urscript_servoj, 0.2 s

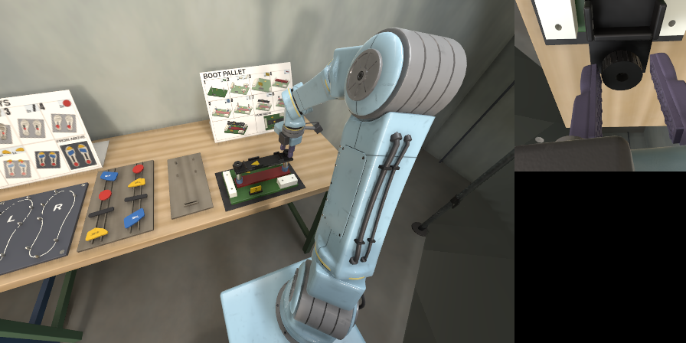R joints 41 19 30 112 -29 61 -122, 474 -126 984, 0 -1 -100, 98 18 0, 35. Torso joints 460. Camera 15 158 1448, 65 -23 -73, -34 -94 0
servoj([0.7099, 0.3322, 0.5166, 1.9471, -0.4991, 1.0683, -2.1265])
rq_move(132)
set_torso([0.460])

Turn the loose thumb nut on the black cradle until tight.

servoj([0.7814, 0.3552, 0.6018, 1.9330, -0.5472, 1.0822, -2.4734])
rq_move(255)
